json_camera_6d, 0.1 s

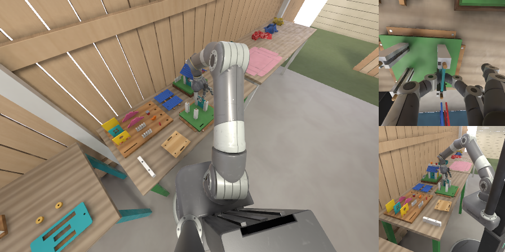R 92 -207 958, 20 60 78, 69 -65 32, 0, tips 0 -11 175, 30 99 175, 0 12 177, -30 95 176. Base. Camera 813, 0 -54 -84
{"arm": {"position": [0.092, -0.207, 0.958], "rotation": [-0.693, -0.475, 0.542, 0.692, -0.648, 0.318], "gripper": 0.000, "thumb": [0.000, -0.011, 0.175], "index": [0.030, 0.099, 0.175], "middle": [0.000, 0.012, 0.177], "ring": [-0.030, 0.095, 0.176]}, "base": [0.000, 0.000, 0.000]}

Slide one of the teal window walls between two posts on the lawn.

{"arm": {"position": [0.092, -0.206, 0.959], "rotation": [-0.694, -0.476, 0.540, 0.692, -0.649, 0.317], "gripper": 0.000, "thumb": [0.000, -0.005, 0.172], "index": [0.030, 0.099, 0.175], "middle": [0.000, 0.000, 0.171], "ring": [-0.030, 0.095, 0.176]}, "base": [0.000, 0.000, 0.000]}
